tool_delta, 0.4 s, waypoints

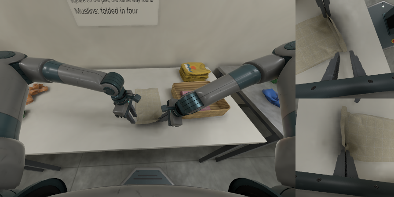R 79 544 304, -34 91 23, 2 -23 97, 2. L -79 503 290, 20 98 0, -20 4 -98, 31. Base. Head 0 49. Camera 577, 0 75 66, 100 0 0

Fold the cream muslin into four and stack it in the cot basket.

R500500500500500500502 L496496491500500512500 B500500500 E500499
